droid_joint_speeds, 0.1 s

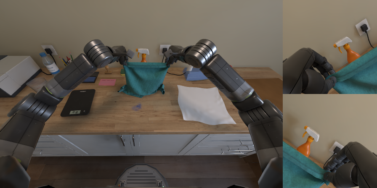R joints 62 38 -46 109 35 -74 48, 575 -141 1173, 38 17 -91, 91 9 40, 0, tips 13 40 125, 20 53 126, 3 51 126, -13 47 122, -28 49 109. L joints 66 31 -52 107 30 -77 54, 575 85 1172, 38 -17 -91, -91 9 -39, 0, tips 17 -43 122, 21 -57 125, 4 -56 124, -12 -53 122, -28 -54 109. Torso joints 390. Base. Head 0 48. Camera 72 0 1481, 67 0 -74, 0 -100 0

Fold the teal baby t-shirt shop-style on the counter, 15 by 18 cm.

[0.14, -0.12, 0.08, -0.26, -0.08, 0.20, -0.10, 1.00, 0.000, 0.000, 0.000, 0.000, 0.000, 0.000, 0.000, 0.000, 0.000, 0.000, 0.000, 0.000, 0.000, 0.000, 0.000, 0.16, -0.09, 0.05, -0.25, -0.07, 0.20, -0.14, 1.00, 0.000, 0.000, 0.000, 0.000, 0.000, 0.000, 0.000, 0.000, 0.000, 0.000, 0.000, 0.000, 0.000, 0.000, 0.000, -0.001, 0.000, 0.000, 0.00, 0.00, 0.00]
